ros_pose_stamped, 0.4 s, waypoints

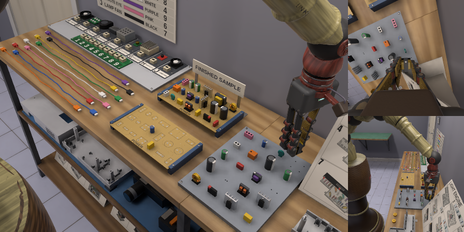R 689 -342 78, 1 0 -100, 91 -42 1, 27. Camera 44 -475 668, 60 46 -65, 62 -78 1
pose: {position: {x: 0.6891, y: -0.3422, z: 0.0781}, orientation: {x: 0.843, y: 0.538, z: 0.003, w: 0.002}}
gripper: {position: 0.0271}

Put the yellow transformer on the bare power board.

pose: {position: {x: 0.6653, y: -0.2730, z: 0.0876}, orientation: {x: 0.974, y: 0.228, z: -0.001, w: -0.003}}
gripper: {position: 0.0175}
